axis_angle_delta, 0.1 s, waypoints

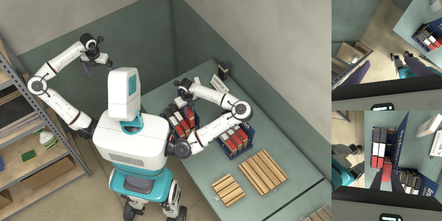R 337 -198 215, 3 -3 -100, 69 -73 5, 27. L 347 269 412, 0 0 -100, 0 -100 0, 128. Base. Camera -558 -428 1716, 50 20 -84, 25 -96 -8

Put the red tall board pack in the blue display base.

right position: 0.1 -0.1 -1.0; rotation: 0.44 -0.90 0.06 0.1; gripper: 0.0
left position: 0.1 -0.1 0.0
base: 0.0 0.0 0.0
